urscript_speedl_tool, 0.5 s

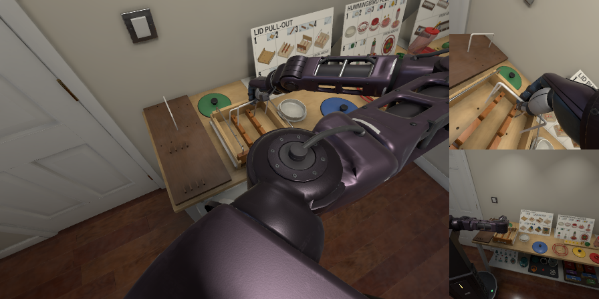R 98 445 455, -6 100 3, -52 -6 85, 0, tips 13 35 105, 18 43 105, 3 42 105, -11 38 102, -23 44 92. Base. Head -56 59. Camera 622, 0 86 51, 100 0 0

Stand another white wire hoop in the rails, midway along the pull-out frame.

speedl(in_tool([-0.002, -0.004, 0.055, 0.00, 0.00, 0.00]), a=5)
rq_move(255)
set_thumb([0.000, 0.000, 0.000])
set_index([0.000, 0.000, 0.000])
set_middle([0.000, 0.000, 0.000])
set_ring([0.000, 0.000, 0.000])
set_little([0.000, 0.000, 0.000])
set_base([0.000, 0.000, 0.000])
set_head([0.00, 0.00])
